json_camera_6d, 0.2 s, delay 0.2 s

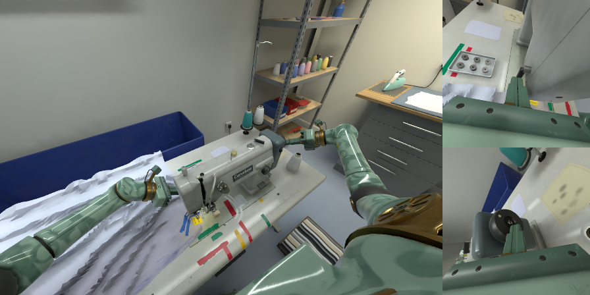R 308 -24 725, -77 11 63, 63 32 71, 0. L -159 177 633, 72 17 67, 51 53 -68, 0. Base. Head -28 42. Camera 674, 0 -74 -67
{"right": {"position": [0.308, -0.024, 0.725], "rotation": [0.128, -0.941, 0.314, 0.630, 0.322, 0.706], "gripper": 0.000}, "left": {"position": [-0.159, 0.177, 0.633], "rotation": [0.474, -0.828, -0.299, 0.508, 0.534, -0.675], "gripper": 0.000}, "base": [0.000, 0.000, 0.000], "head": [-0.487, 0.732]}

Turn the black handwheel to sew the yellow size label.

{"right": {"position": [0.274, -0.057, 0.743], "rotation": [0.112, -0.938, 0.328, 0.623, 0.323, 0.712], "gripper": 0.000}, "left": {"position": [-0.160, 0.177, 0.634], "rotation": [0.472, -0.829, -0.300, 0.508, 0.534, -0.676], "gripper": 0.005}, "base": [0.000, 0.000, -0.001], "head": [-0.486, 0.732]}
